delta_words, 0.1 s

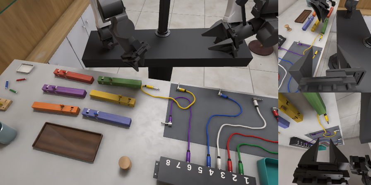R -29 502 452, 52 79 -32, 64 -11 76, 32. L 241 414 494, -86 50 -8, -11 -3 99, 75. Camera 641, -5 84 54, 100 6 0

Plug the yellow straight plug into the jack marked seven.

R right 11 down 36 near 4 ccw 7 tipleft 4
